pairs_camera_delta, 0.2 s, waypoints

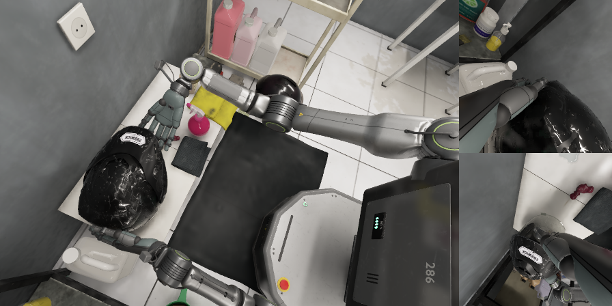R -268 -69 684, -45 66 -60, -28 54 80, 37, tips 66 124 88, 31 167 120, 6 189 112, -21 172 116, -47 146 101. L -336 181 709, -36 -83 42, 88 -45 -14, 44, tips 83 -104 102, 39 -160 125, 7 -172 132, -25 -161 126, -57 -137 109. Camera 1166, 14 -37 -92

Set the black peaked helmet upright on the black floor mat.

R: position x=+1 y=+6 z=-30 rotation rx=-7.1 ry=-3.1 rz=-0.5 grip=-15 thumb thumb_x=+1 thumb_y=+0 thumb_z=+0 index index_x=+1 index_y=+3 index_z=-5 middle middle_x=-9 middle_y=-33 middle_z=+30 ring ring_x=+0 ring_y=+0 ring_z=+0 little little_x=+0 little_y=-1 little_z=+0 | L: position x=+5 y=-20 z=-16 rotation rx=+1.0 ry=-0.2 rz=+1.1 grip=+6 thumb thumb_x=-3 thumb_y=+6 thumb_z=+8 index index_x=+0 index_y=-1 index_z=+0 ring ring_x=-1 ring_y=+0 ring_z=+1 little little_x=+9 little_y=+14 little_z=+11
